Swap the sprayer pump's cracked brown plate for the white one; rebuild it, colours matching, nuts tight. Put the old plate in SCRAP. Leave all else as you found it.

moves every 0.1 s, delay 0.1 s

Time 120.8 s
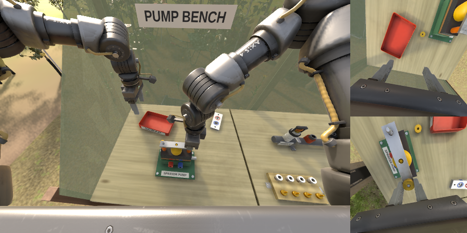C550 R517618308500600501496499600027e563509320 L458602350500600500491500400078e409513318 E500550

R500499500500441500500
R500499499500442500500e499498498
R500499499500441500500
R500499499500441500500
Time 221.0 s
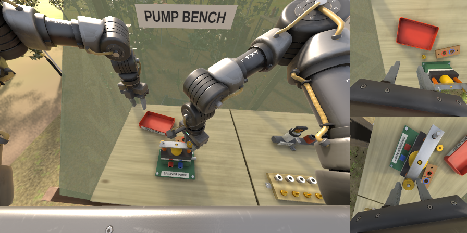C550 R517618308500600500429500570039e569520325 L459602350500600500594500467046e409514318 E500550

R500500499500444500500
R500500500500444500500e500498499
R500500500500445500500
R500500500500445500500
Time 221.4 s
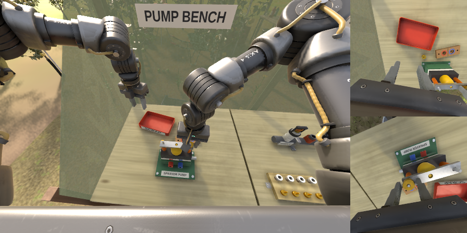C550 R517618308500600500400500498039e569519325 L459601350500600500594500467046e409514318 E500550

R500500499500445500500
R500500500500445500500e500497500
R500500500500445500500
R500499500500445500500
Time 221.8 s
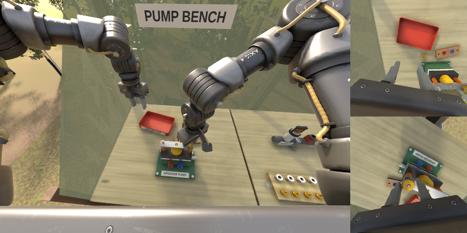C550 R517618308500600500430500428039e568519325 L459602350500600500594500467046e409514318 E500550

R500500499500444500500
R500500500500444500500e500497499
R501500500500445500500
R500500500500445500500
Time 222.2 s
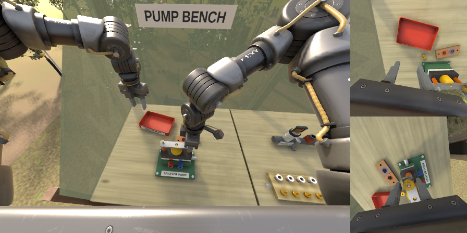C550 R517618308500600500502500400039e568518324 L459601350500600500594500467046e409514318 E500550

R500499499500445500500
R500500500500444500500e499497499
R500500500500456500500
R500500500500478500500
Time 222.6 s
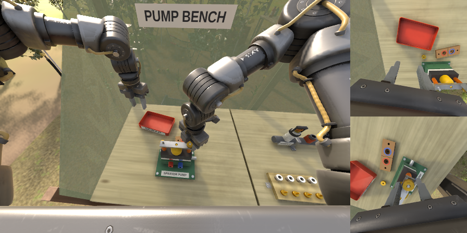C550 R517618308500600500568500427039e568518324 L459601350500600500594500467046e409514318 E500550

hold
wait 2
R500500500500500500461
hold
hold
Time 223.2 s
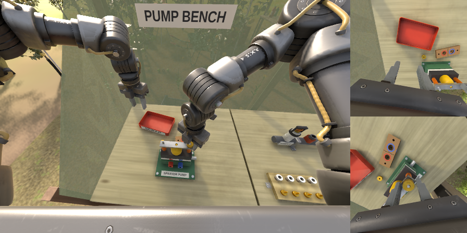C550 R517618308500600500572500431039e568518324 L459601350500600500594500467046e409514318 E500550

hold
hold
hold
R500500499500512500500
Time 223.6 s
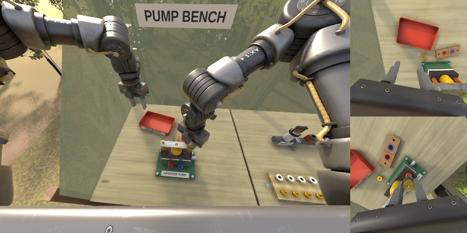C550 R517618308500600500572500431027e568518324 L459601350500600500594500467046e409514318 E500550

R500500499500532500500
R500500499500547500500
R500500500500553500500e500499500
R500500500500553500500
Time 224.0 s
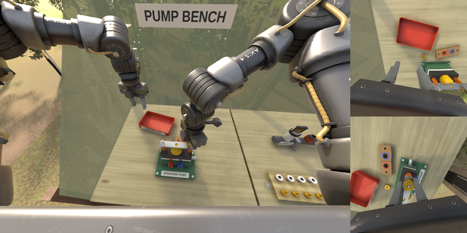C550 R517618308500600500524500403027e568518324 L459601350500600500594500467046e409514318 E500550

R500500500500554500500
R500500500500555500500
R499500500500554500500
R500500501500554500500e501499500
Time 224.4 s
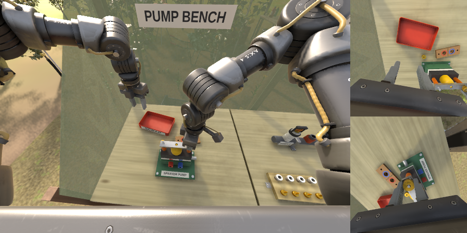C550 R517618308500600500449500414027e568519325 L459602350500600500594500467046e409514318 E500550

R500500501500553500500
R500500501500554500500
R500500501500554500500
R500500501500554500500e501499500
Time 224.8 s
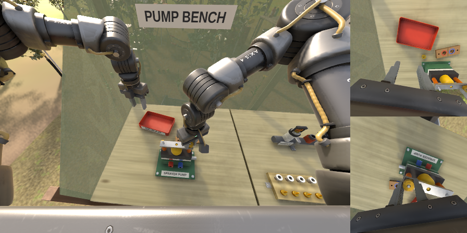C550 R517618308500600500404500472027e568520325 L459602350500600500594500467046e409514319 E500550

R500500501500555500500
R500500501500554500500
R501500501500554500500
R501500501501554500500e500499500
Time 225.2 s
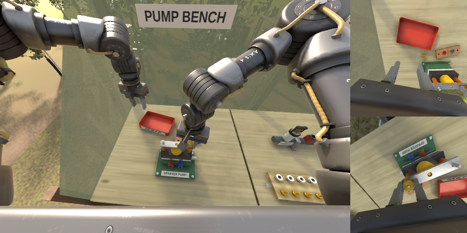C550 R517618308500600500411500546027e569520325 L459602350500600500594500467046e409514319 E500550

R501500501501554500500
R501499501500549500500
R501499501500541500500
R501499501500534500500
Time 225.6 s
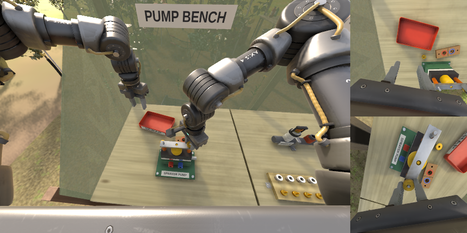C550 R517618308500600500459500591028e569521325 L459602350500600500594500467046e409514318 E500550

R501500500500532500500e499497499
R500500500500531500500
R500500500500531500500
R500500500500525500500
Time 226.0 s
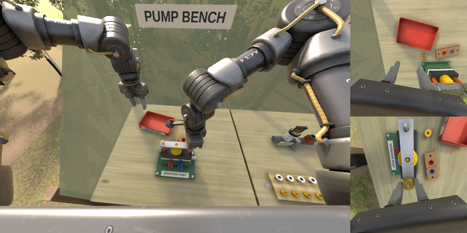C550 R517618308500600500500500600029e569520325 L459602350500600500594500467046e409514319 E500550

hold
R500500501500504500500
hold
hold
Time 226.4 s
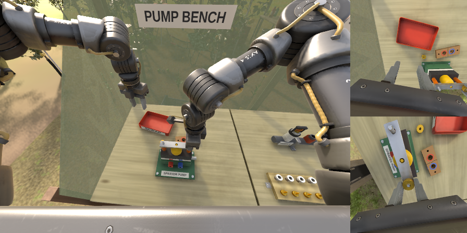C550 R517618308500600500512500599028e569521325 L459602350500600500594500467046e409514319 E500550

R500500501501500500518
hold
hold
hold
hold
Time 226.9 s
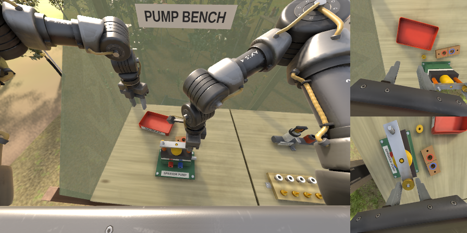C550 R517618308500600501512499599046e569520325 L459602350500600500594500467046e409514318 E500550

hold
R500495499500500500528
R500486499
R504476501
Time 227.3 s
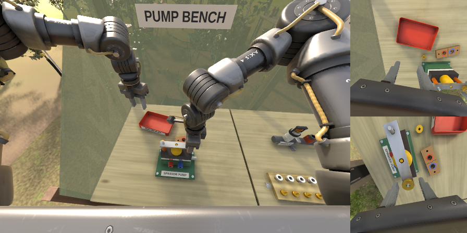C550 R517617308500600501512499599067e569518324 L459602350500600500594500467046e409514318 E500550

R512469502
R525470505
R540475508
R551482511e558488481
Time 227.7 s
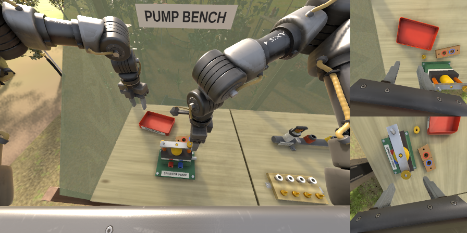C550 R525605310500600501512499599074e583510319 L459602350500600500594500467046e409514319 E500550

R555489511e560495479
R557494511e559501478
R557497511e558506476
R556500512e554509474
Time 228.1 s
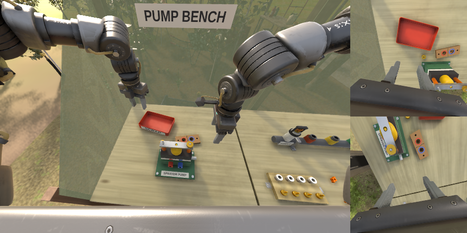C550 R547601314499600501512499599074e607510310 L458602350500600500594500467046e409514318 E500550

R557501512e549506470
R555501511e542502468
R551502510e537505470
R542502508
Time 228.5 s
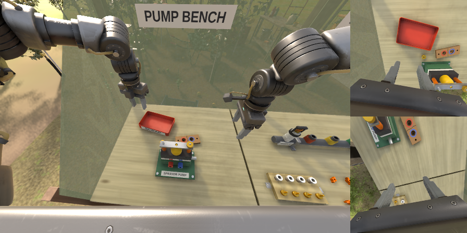C550 R570601319499600500512500599074e626512297 L458602350500600500594500467046e409514318 E500550

R532501507
R519501505
R509501503500500499500
hold
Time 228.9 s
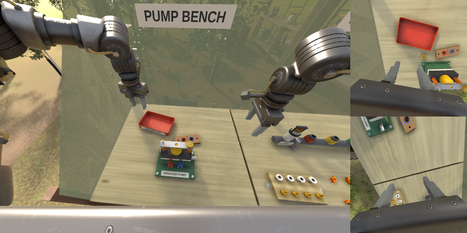C550 R582602321499600500512500599074e633515292 L458601350500600500594500467046e409514318 E500550

hold
hold
L502504498500508500500
L505509497500516500500
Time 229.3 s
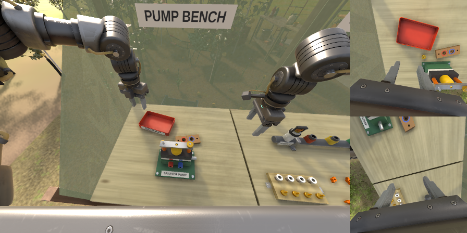C550 R582602321500600500512500599074e633515292 L459601350500600500594500466046e409514319 E500550

L506512496500519500500
L506513496500519500500
L505513496500520500500e505502503
L505513495500520500500e506502503
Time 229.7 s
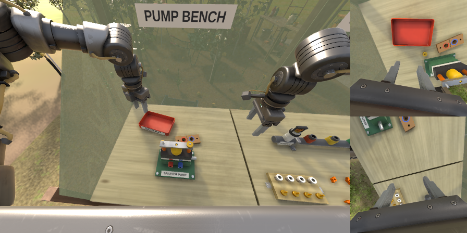C550 R582602321500600500512500599074e633515292 L461606349500600500581500442046e411516320 E500550

L506512495500520500500e505503503
L506513495500520500500e505506504
L506513496500519500500e505504503
L506513496500519500500
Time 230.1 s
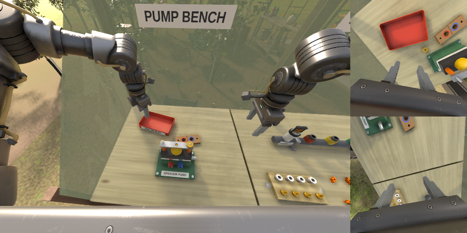C550 R582602321500600501512499599074e633515292 L463612347500600500562500421046e413518321 E500550

L506513496500519500500
L505513496500519500500
L505513496500519500500
L506512496500520499500
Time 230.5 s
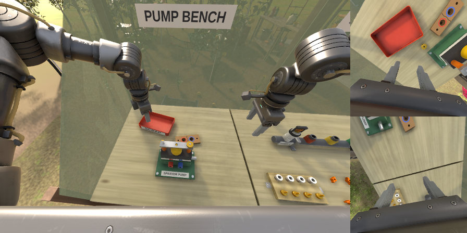C550 R582602321500600500512500599074e633515292 L465617345500600500538500408046e416520323 E500550

L506512496500520499500
L506513495500519500500
L506513495500519500500
L506513496500519500500e509503503
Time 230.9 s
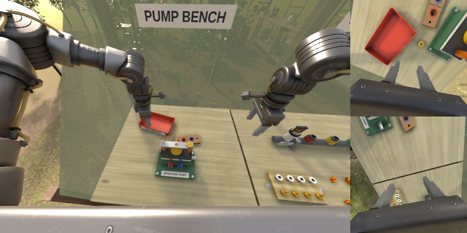C550 R582602321500600500512500599074e633515292 L468623343500600500511500401046e418523325 E500550

L505512496500519500500
L506513495500520500500
L505513495500519500500
L506513496500520500500
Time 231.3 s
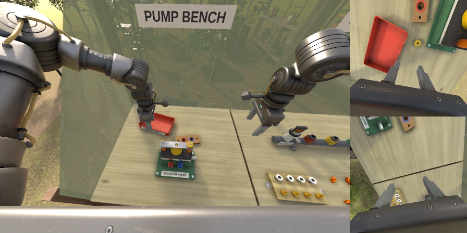C550 R582602321500600501512499599074e633515292 L470628342500600500483500402046e422525326 E500550

L506512496500519500500
L505512496500519500500
L505513496500519500500
L506513496500519500500
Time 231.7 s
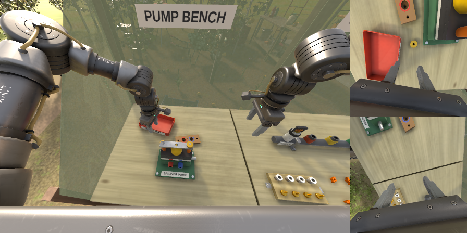C550 R582602321500600500512500599074e633515292 L473634340500600499456499410046e425528327 E500550

L506512495501519500500e510504502
L505512496501520500500e510504502
L506513496500520500500e509504502
L506513496500519499500e505511503
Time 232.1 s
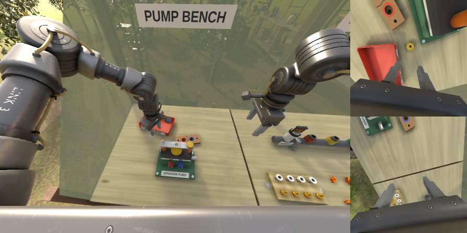C550 R582602321500600500512500599074e633515292 L475639338500600500433500426046e429530328 E500550

L506513495500519499500e500518504
L505512496500519500500
L505513496500519500500
L506513496500519500500
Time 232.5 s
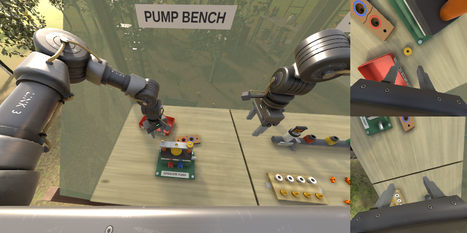C550 R582602321500600501512499599074e633515292 L478644337500600500415500447046e431536329 E500550

L506513495500520500500
L506512495500520500500e506512502
L506513495500519500500e504515502
L506513496500519500500e504514502
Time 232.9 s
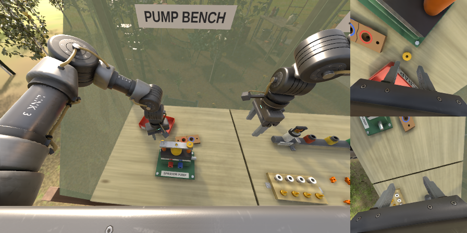C550 R582602321500600501512499599074e633515292 L480650335500600500404500473046e433541330 E500550

L505512496500519500500e508510501
L505511496500518500500e506509501
R500500499 L503507497500512500500e500508501
hold
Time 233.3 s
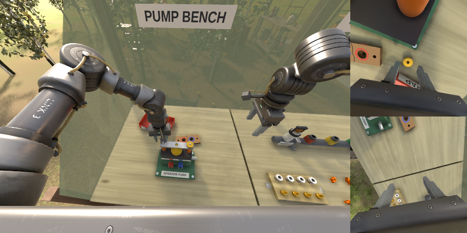C550 R582602321500600500512500599074e633515292 L482654333500600500400500498046e436545331 E500550

hold
hold
L500500500
hold
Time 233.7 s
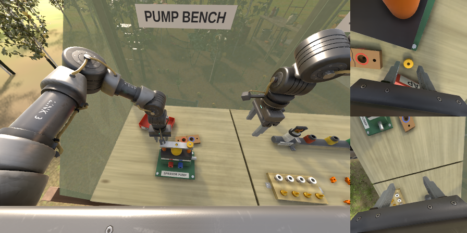C550 R582602321500600500512500599074e633515292 L482655333500600500400500500046e435545331 E500550

hold
hold
hold
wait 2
L500500501
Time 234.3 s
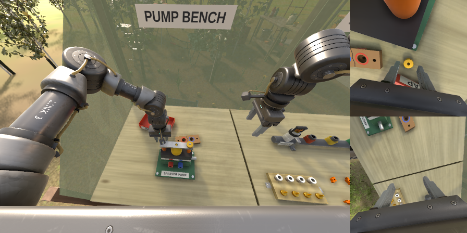C550 R582602321500600500512500599074e633515292 L482655333500600500400500500046e435545331 E500550

hold
L499500500
hold
hold
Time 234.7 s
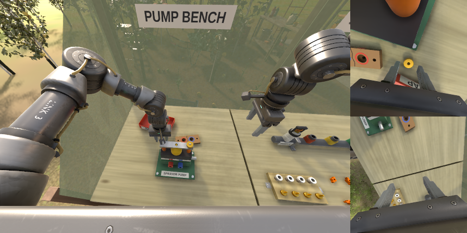C550 R582602321500600500512500599074e633515292 L482655333500600500400500500046e435545331 E500550

L500505500
L500511500501500500500e497513501
L500515500e495522501
L499515500
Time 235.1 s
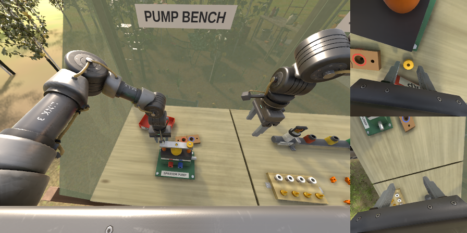C550 R582602321500600500512500599074e633515292 L482658333500600500400500500046e434550331 E500550

L499513500
L500509500
hold
L500501500
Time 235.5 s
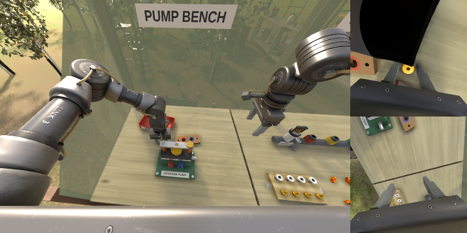C550 R582602321500600500512500599074e633515292 L482662333500600500400500500046e435554331 E500550

hold
hold
hold
L500500499500500500460
L500500499500500500460
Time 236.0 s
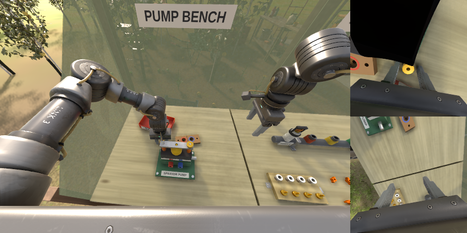C550 R582602321500600500512500599074e633515292 L482662333500600500400500500045e435554331 E500550

L500500500500500500460
L500500500500500500469
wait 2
L500496500
L500488500500499500500
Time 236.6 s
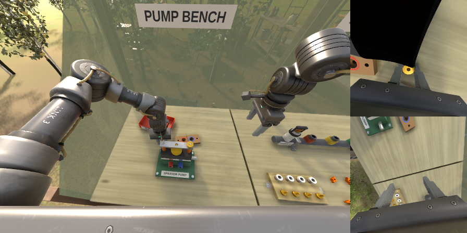C550 R582602321500600500512500599074e633515292 L482662333500600500400500500029e435554331 E500550

L500477500500494500500
L500468499500488500500
L500459498500484500500
L501453497500482500500
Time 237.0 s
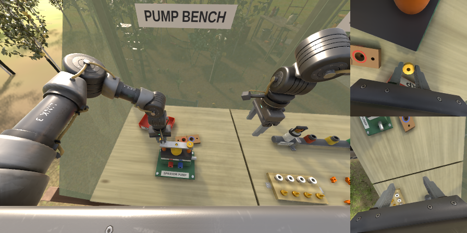C550 R582602321500600500512500599074e633515292 L482652333500600501401500489029e432545331 E500550

L501450495500482500500e493464495
L502449493499482500500e493463494
L503450490499483500500e496462492
L504450486500482500500
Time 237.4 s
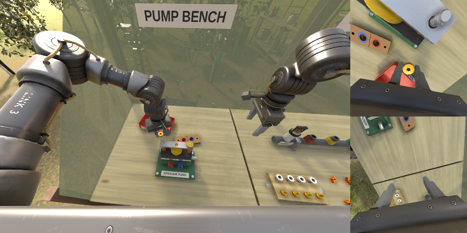C550 R582602321500600500512500599074e633515292 L483631331500600500407500463029e429530328 E500550

L505454481500482500500
L507456475499482500500
L508464470499483500500
L509472467500483500500
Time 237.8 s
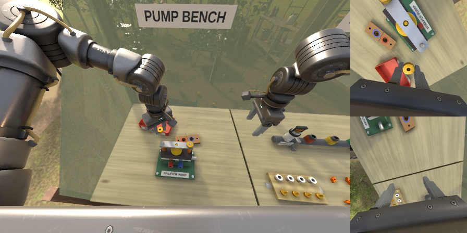C550 R582602321500600500512500599074e633515292 L485613322500600501419501441029e429518324 E500550

L508481469500482500500
L506489476499482500500
L504494485499476500500
L502498493499465500500e504497499
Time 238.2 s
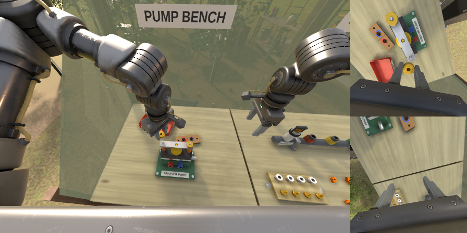C550 R582602321500600500512500599074e633515292 L488605311500600501437501422029e432513323 E500550

L500500498500455500500e502498499
L500500500500451500500
L500500500500451500500
L500499500500451500500
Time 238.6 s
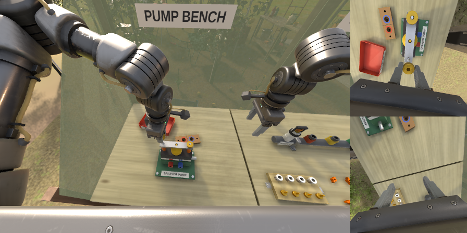C550 R582602321500600500512500599074e633515292 L488605310500600500494500400029e433513322 E500550

L500500500500451500500
L500500500500452500500e499500501
L500500500500462500500
L500499500500480500500
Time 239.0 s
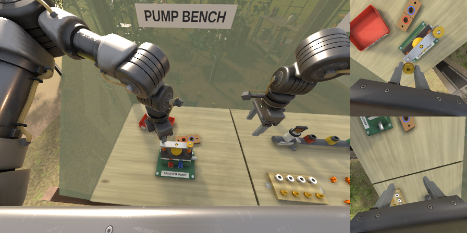C550 R582602321500600500512500599074e633515292 L488605310499600500558501419029e433514323 E500550

hold
hold
hold
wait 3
L500507500500499499500
